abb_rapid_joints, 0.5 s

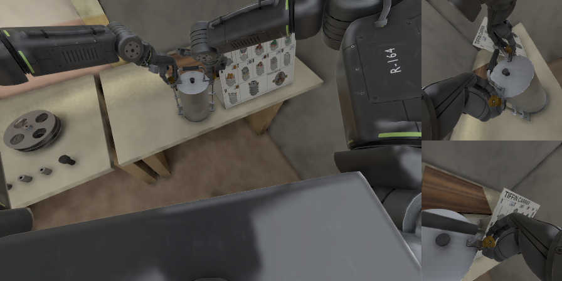R joints 108 19 -122 91 69 -73 110, 596 -103 206, 0 0 -100, 85 -53 0, 19, tips 12 23 105, 20 55 106, 4 54 105, -9 35 48, -18 35 43. L joints 101 29 -115 86 95 -35 11, 602 54 206, 0 0 -100, -69 72 -1, 19, tips 14 -23 104, 20 -54 105, 4 -55 105, -9 -34 48, -18 -34 44. Torso joints 767. Base. Camera 117 -11 616, 45 -8 -89, -17 -98 0
T_ROB_R: MoveAbsJ [107.7,19.1,-122.4,91.2,68.9,-73.0,110.1], vmax, fine, tool0;
T_ROB_R: g_MoveTo 18.9;
T_ROB_R: Set_thumb [11.5,23.3,104.7];
T_ROB_R: Set_index [19.7,55.3,105.6];
T_ROB_R: Set_middle [4.1,54.4,104.9];
T_ROB_R: Set_ring [-8.7,34.5,47.6];
T_ROB_R: Set_little [-18.2,34.7,43.4];
T_ROB_L: MoveAbsJ [101.5,29.2,-115.1,85.8,95.0,-34.6,10.7], vmax, fine, tool0;
T_ROB_L: g_MoveTo 18.6;
T_ROB_L: Set_thumb [13.8,-23.5,104.4];
T_ROB_L: Set_index [20.5,-54.2,105.4];
T_ROB_L: Set_middle [4.4,-55.0,105.3];
T_ROB_L: Set_ring [-8.6,-34.3,47.8];
T_ROB_L: Set_little [-18.1,-33.9,43.8];
Set_torso [766.5];
Set_base [0.0,0.0,0.0];

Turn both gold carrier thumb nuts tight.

T_ROB_R: MoveAbsJ [108.7,32.5,-123.9,95.8,72.3,-38.7,55.2], vmax, fine, tool0;
T_ROB_R: g_MoveTo 25.7;
T_ROB_R: Set_thumb [11.8,19.7,104.8];
T_ROB_R: Set_index [19.6,57.9,105.5];
T_ROB_R: Set_middle [4.1,57.6,104.8];
T_ROB_R: Set_ring [-8.8,34.7,47.3];
T_ROB_R: Set_little [-17.7,34.0,44.1];
T_ROB_L: MoveAbsJ [105.3,19.5,-118.6,91.3,63.9,-61.0,91.0], vmax, fine, tool0;
T_ROB_L: g_MoveTo 26.1;
T_ROB_L: Set_thumb [13.7,-20.5,104.4];
T_ROB_L: Set_index [20.7,-58.6,105.4];
T_ROB_L: Set_middle [4.4,-59.6,105.5];
T_ROB_L: Set_ring [-8.8,-34.4,47.5];
T_ROB_L: Set_little [-17.7,-34.0,43.8];
Set_base [0.1,0.0,0.0];
